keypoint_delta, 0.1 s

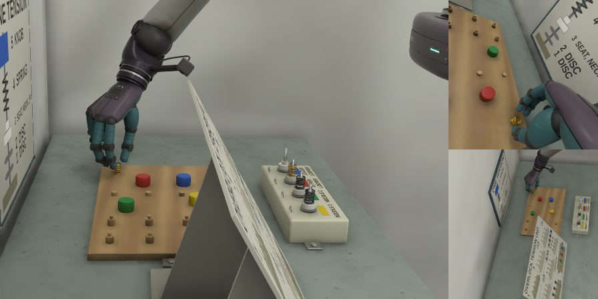R -175 392 1145, 0 100 0, -54 0 -84, 23, tips 15 28 125, 23 66 126, 6 66 125, -10 41 66, -22 39 59. Base. Camera 423, 2 30 95, 100 -5 0

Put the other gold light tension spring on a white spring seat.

R500513500497500497502500504t500500500i500500500m500501500r500500500l500500500 B500500500
